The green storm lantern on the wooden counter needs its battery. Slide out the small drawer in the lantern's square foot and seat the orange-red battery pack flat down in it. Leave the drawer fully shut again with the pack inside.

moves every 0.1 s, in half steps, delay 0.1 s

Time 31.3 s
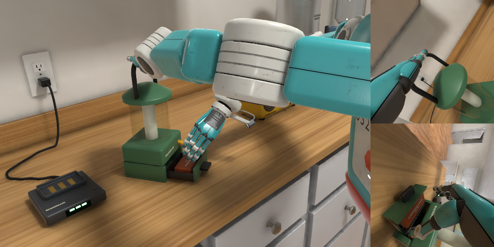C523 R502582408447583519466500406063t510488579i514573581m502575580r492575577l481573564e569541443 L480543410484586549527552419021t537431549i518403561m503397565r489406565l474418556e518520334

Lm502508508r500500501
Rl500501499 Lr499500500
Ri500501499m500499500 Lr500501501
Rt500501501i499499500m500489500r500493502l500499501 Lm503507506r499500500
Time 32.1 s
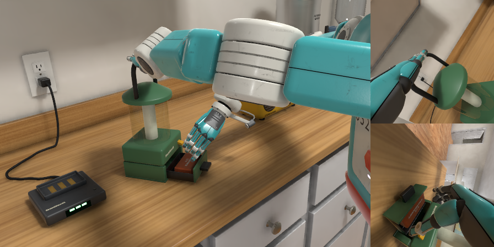C523 R502582408447583519466500406057t510490580i512571581m503542572r492548576l483555571e569541443 L480543410484586549527552419020t537431549i518403561m503400568r488403563l474418556e518520334

Rl501490475 Lm502505506
Rm500499495 Lm502506507r500501501
Rr500500496l500500496
Rt500502501i500499501 Lr500501501
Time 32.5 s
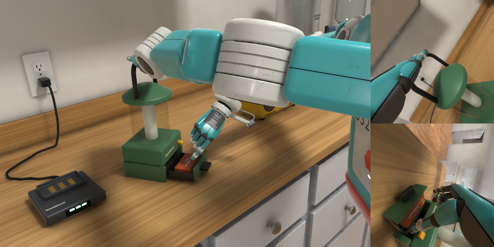C523 R502582408447583519466500406047t510492581i510570582m504529550r493526547l485525541e569541443 L480543410484586549527552419021t537431549i518403561m503398566r488404564l474418556e518520334

R502500500501500504500t500507501i500491501
R504502497501500508500i500492501 Lm502508508r501501501
R513508494502500514500t500505500
R527516489503500518500t500505500i500496500 Lm502508508r500501501
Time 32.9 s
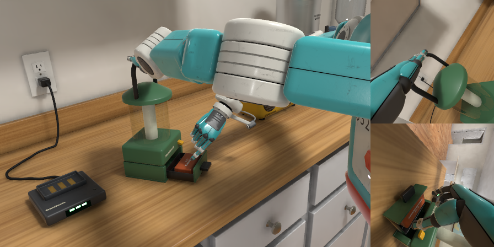C523 R502582408445581520466500406038t510498582i510562583m504529549r493526544l485525540e570540444 L480543410484586549527552419021t537431549i518403561m503398566r488405565l474418556e518520334

R531524489503498516500i500496500 Lr500501501
R525532492504498510500t500504500e520520497
R510532500505500503500t500507500i500492500l501501499 Lr500501501
R497526505t500501500i500499500
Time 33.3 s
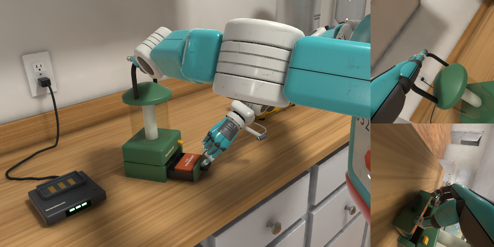C523 R507587406437575521467499406031t510503582i510558583m504529549r493526544l485525540e574540444 L480543410484586549527552419020t537431549i518403561m503399567r489406565l474418556e518520334

R490518504502500500500i500501500 Li495522517
R490510502 Lr500500501
R494506501i500502500
Rl500500501 Lr499499500
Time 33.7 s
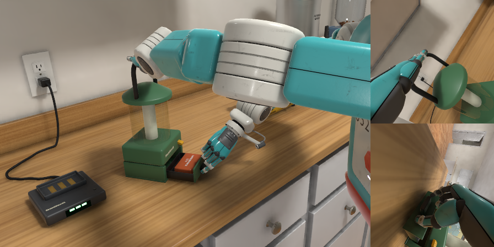C523 R506591406437574522467500406029t510504582i510557583m504529549r493526543l486526539e574545443 L480543410484586549527552419020t537431549i518403561m503399567r489405565l474418556e518520334

Lm502507507r499499499
Ri500499500
Rt500511500i500488500 Lr500501501
hold
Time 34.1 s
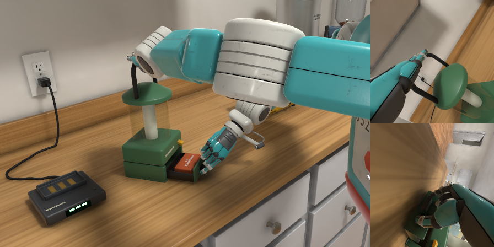C523 R505591406437574522467500406029t510504582i510558583m504529549r493526543l486526540e573545443 L480543410484586549527552419020t537431549i518403561m503399568r488402562l474418556e518520334

Rt500511500i500488500
Rt500508500i500498500 Lr500502502
Rt501510498i502487497m500500499r500500499l500500499 Lr501502503
Rt502520493i504477491m500500498r500500498l500500498
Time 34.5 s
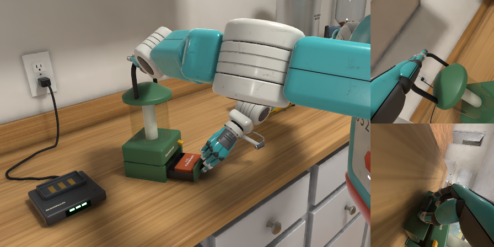C523 R505591406437574522467500406017t510512583i509549583m504529549r493526543l486526540e573545443 L480543410484586549527552419020t537431549i518403561m503399567r488404563l474418556e518520334

Rt503527489i505471487
Rm500500498r500500498 Lr500501502
R498500502t502528488i500472486m501500498r500500498l501500498 Li496522517
R490498504t503528489i504472487 Lr500503503
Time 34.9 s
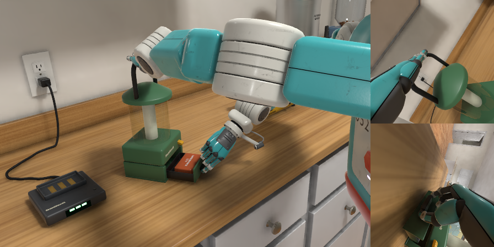C523 R505591406437574522467500406015t510513582i511547583m504529547r493526541l486526538e573545443 L480543410484586549527552419020t537431549i518403561m503399568r489403563l474418556e518520334

R477498508m500500498r500500498 Li496522517m502506506
R464500512 Lr500503504
R456500516m500500498r500500498l500500498
R454498516 Lr500503503
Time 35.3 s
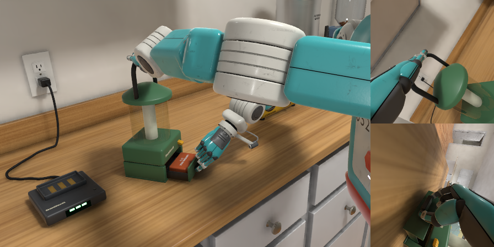C523 R501591408437574522467500406015t510513582i510547583m504529545r494526539l486526536e571547442 L480543410483586549527552419020t537431549i518404562m503400568r488403563l474418556e518520334

R458498515 Lm502505506
R466498514m500500498r500501499l500501499
R475498508 Lm503506506r501502501
R481498505
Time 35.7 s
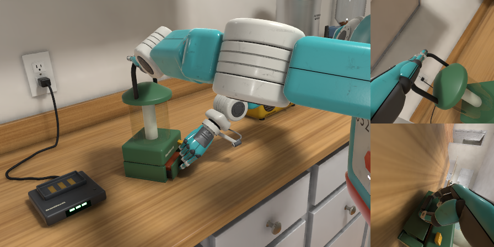C523 R493591411437574522467500406015t510513582i510547583m504529543r494526538l486526534e565549440 L480543410484586549527552419021t537431549i518404562m503397566r488406566l474418556e518520334

R487498504 Lm502508509r501502501
R492500503 Lm502509510r500498499
R494500503 Li496522516r499497498
Lm503509509
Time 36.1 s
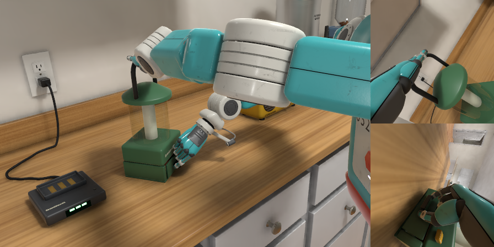C523 R490591412437574522467500406015t511513582i510547583m504529542r494527537l486527534e564550439 L480543410484586549527552419021t537431549i518404562m503397566r489407566l474418556e518520334

hold
hold
Li494520514m504508508
L500514500r501501501
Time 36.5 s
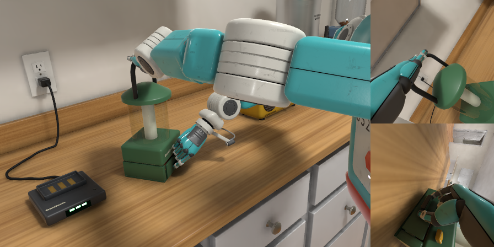C523 R490591412437574522467500406015t511513582i510547583m504529542r494527537l486527534e563550439 L480543410484586549527551419019t537431549i519406564m502398567r488404563l474418556e518520334

L500510500
L500504500i493520514
L502496498
R499498506 L505484495m505507507
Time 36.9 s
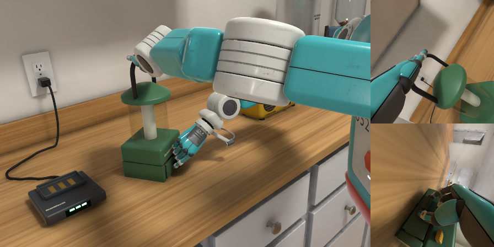C523 R490591412437574522467500406015t511513582i510547583m504529542r494527537l486527534e563550439 L480542410484586548527551418018t537431549i519407566m502399568r489404564l474418556e518519334

R500498512500502502500 L508470488i500498498
R502498522500504502500 L516460473i504484489e497472470
R503498532500506500500 L521456456i504483488m502503502e496464452
R501498544500506500500 L526456437i503489491m498497497e501452433
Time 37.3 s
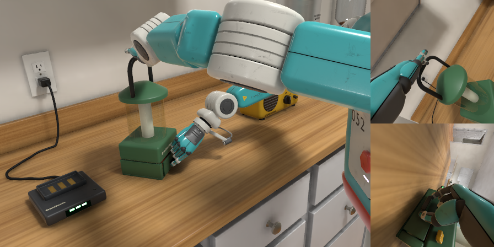C523 R488591415437574523466500406015t509513582i510547583m504529542r494527537l486527534e564549440 L480538408485587546528549417010t537431549i515417573m506405574r489405564l474418556e518514331

R499496555500506500500 L528460424m497495495e508446428
R499496563502508500500 L528466424i501498498m497494494e515452431
R497498565502510500500 L525472435m498496496e517464442
R495498566500508502500 L520480452e511480460
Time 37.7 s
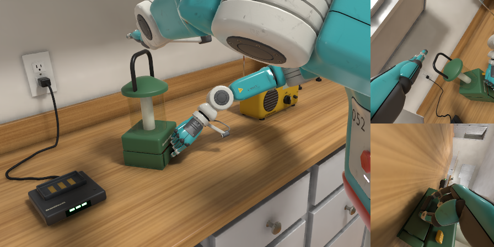C523 R488591427438574526462500408015t509513582i510547583m504529542r494527537l486527534e565547441 L485529394485587546528549417018t537431549i518406565m504401570r489405564l474418556e520503316

R495498566500508502500 L515488469e506492477
R497498567500508500500 L508494485e503498491
R497498567500508500500 L505498493
R497496563500508500500
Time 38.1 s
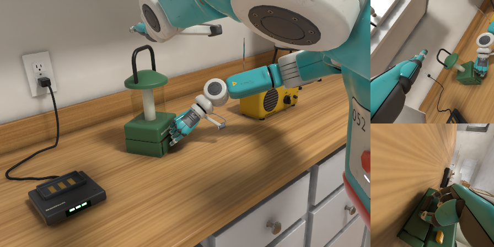C523 R486591441439574529457500410015t509513582i510547583m504529542r494527537l486527534e564549440 L488526387485587546527549417019t537431549i518405564m503399568r489405564l474418556e523499310

R496496560502508500500
R499496551502508500500
R500498538500506500500
R500498526500504500500
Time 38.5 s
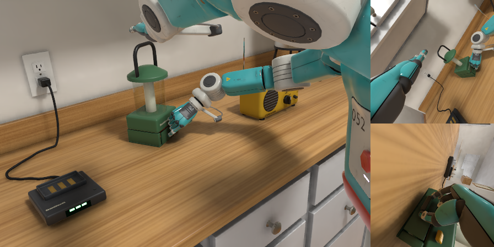C523 R485591455441574532452500412015t509513582i510547583m504529542r494527537l486527534e559551438 L488526387485588546527548417019t537431549i518405564m503399568r489405564l474418556e523499310

R502496514
R503496506502502500500
Rt505528488m500501500r500501500
hold
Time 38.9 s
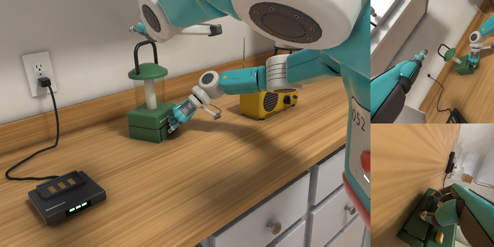C523 R485591459442574533451500413015t509513582i510547583m504529542r494527537l486527534e555551436 L488526387485588546527548417019t537431549i518405564m503399568r489405564l474418556e523499310

hold
hold
Rt504522493i503478492
R503496495t501508499i501492499
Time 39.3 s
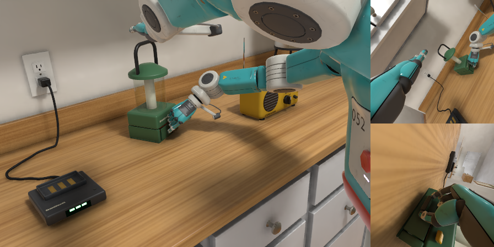C523 R485591459442574533450500413015t509513582i510547583m504530542r494528537l486527534e555551436 L488526387485588546527548417019t537431549i518405564m503399568r489405564l474418556e523499310

R501498496t500499500i499501500
R503498495t499499500i496501500
R509496494t500497500i499503500
R517492491t499493499i499507499m500500501r500500501l500500501
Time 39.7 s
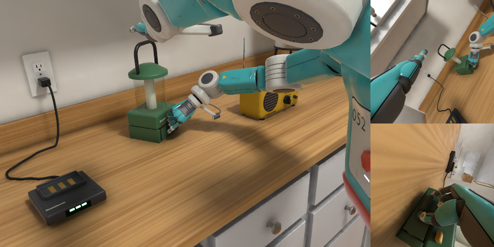C523 R484591459442574534450500413018t510511582i511549583m504530542r494528537l486527534e554551436 L488526387485587546527548417019t537431549i518405564m503399568r489405564l474418556e523499310

R533480482t500486499i500516499m500499503r500499503l500499502
R549466475500500502500t500490500i500511500m500499505r500499502
R558454472m500499505r500498503l500499503
R559444468t500499500m500500504
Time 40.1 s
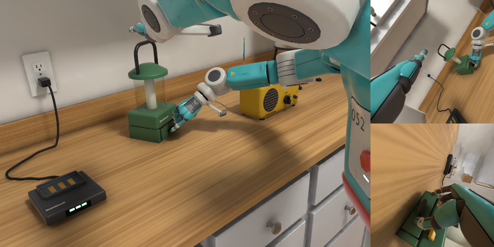C523 R490587457442574534450500413036t510500582i510562583m504529544r494527540l486526536e565547441 L488526387485588546527548417019t537431549i518405564m503399568r489405564l474418556e523499310

R551446465498498500500t500501500r500500503l500500503
R543456468
R540462475500500498500m500500501r500501502
R540464485
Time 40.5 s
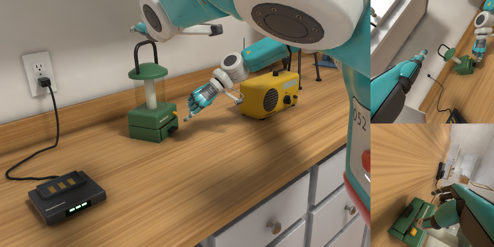C523 R500577451441574533451500413036t510500582i510562583m504529548r494526542l486526539e573525445 L488526387485588546527548417019t537431549i518405564m503399568r489405564l474418556e523499310

R534470486500502500500
R525478490
hold
hold
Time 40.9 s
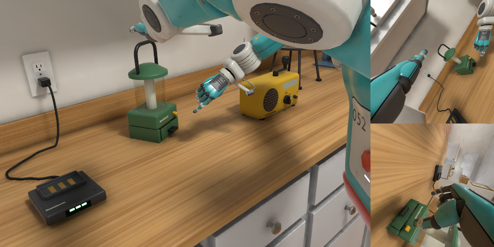C523 R506571448442574534450500414036t510500582i510562583m504529549r494527543l486526539e577515444 L488526387485588546527548417019t537431549i518405564m503399568r489405564l474418556e523499310

hold
hold
hold
R507496493
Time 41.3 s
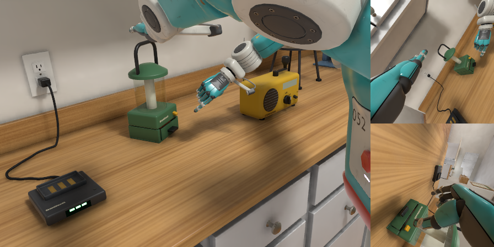C523 R506571448442574534450500414036t510500582i510562583m504529549r494527544l486526539e577515444 L488526387485588546527548417019t537431549i518405564m503399568r489405564l474418556e523499310

hold
hold
hold
hold
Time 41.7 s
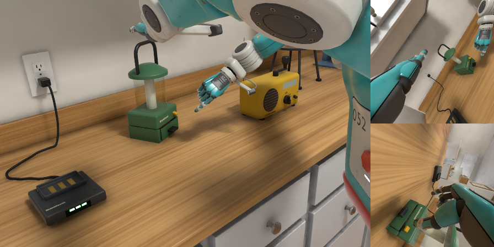C523 R506571448442574534450500413036t510500582i510562583m504529549r494527544l486526539e578515443 L488526387485588546527548417019t537431549i518405564m503399568r489405564l474418556e523499310

hold
hold
hold
hold
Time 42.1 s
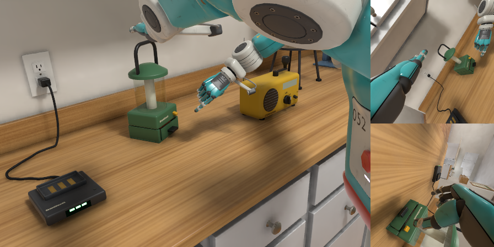C523 R506571448442574534450500413036t510500582i510562583m504529549r494527544l486526539e578515443 L488526387485588546527548417019t537431549i518405564m503399568r489405564l474418556e523499310

hold
hold
hold
hold
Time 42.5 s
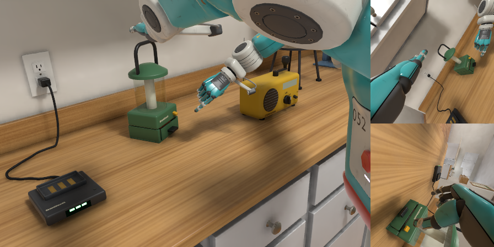C523 R506571448442574534450500413036t510500582i510562583m504529549r494527544l486526539e578515443 L488526387485588546527548417019t537431549i518405564m503399568r489405564l474418556e523499310

hold
hold
hold
hold
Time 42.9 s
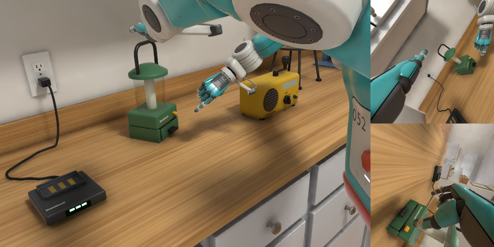C523 R506571448442574534450500413036t510500582i510562583m504529549r494527544l486526539e578515443 L488526387485588546527548417019t537431549i518405564m503399568r489405564l474418556e523499310

done
